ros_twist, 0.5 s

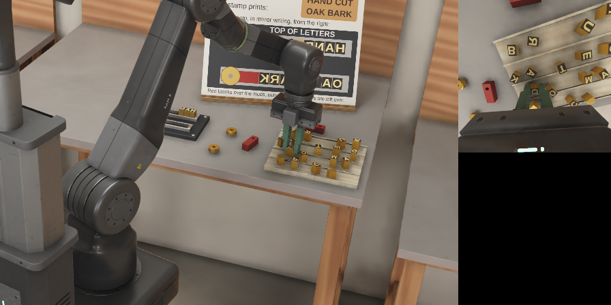R 563 -190 883, 0 0 -100, 2 -100 0, 17. Camera -920 -749 1800, 77 38 -52, 48 -88 7

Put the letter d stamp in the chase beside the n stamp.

twist: {linear: {x: 0.000, y: 0.003, z: 0.060}, angular: {x: 0.00, y: 0.01, z: 0.02}}
gripper: {position: 0.011}
